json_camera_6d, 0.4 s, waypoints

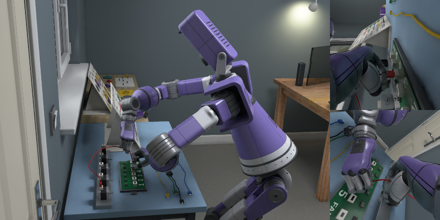R -177 193 1690, -23 93 29, 14 33 -94, 0, tips 17 41 107, 19 51 108, 7 45 63, -10 43 56. L -156 252 1716, -86 47 22, 7 52 -85, 0, tips 16 -39 106, 19 -54 108, 6 -44 74, -10 -40 66. Base. Camera 843, 3 -95 -32
{"right": {"position": [-0.177, 0.193, 1.690], "rotation": [0.963, 0.178, 0.203, 0.137, 0.326, -0.935], "gripper": 0.000, "thumb": [0.017, 0.041, 0.107], "index": [0.019, 0.051, 0.108], "middle": [0.007, 0.045, 0.063], "ring": [-0.010, 0.043, 0.056]}, "left": {"position": [-0.156, 0.252, 1.716], "rotation": [0.511, 0.714, 0.478, 0.067, 0.522, -0.850], "gripper": 0.000, "thumb": [0.016, -0.039, 0.106], "index": [0.019, -0.054, 0.108], "middle": [0.006, -0.044, 0.074], "ring": [-0.010, -0.040, 0.066]}, "base": [0.000, 0.000, 0.000]}

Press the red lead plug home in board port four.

{"right": {"position": [-0.177, 0.193, 1.690], "rotation": [0.961, 0.184, 0.206, 0.138, 0.326, -0.935], "gripper": 0.000, "thumb": [0.019, 0.049, 0.102], "index": [0.021, 0.044, 0.103], "middle": [0.007, 0.045, 0.063], "ring": [-0.010, 0.043, 0.056]}, "left": {"position": [-0.155, 0.264, 1.719], "rotation": [0.516, 0.715, 0.473, 0.068, 0.516, -0.854], "gripper": 0.001, "thumb": [0.018, -0.045, 0.103], "index": [0.020, -0.045, 0.104], "middle": [0.006, -0.044, 0.069], "ring": [-0.010, -0.040, 0.061]}, "base": [0.000, 0.000, 0.000]}
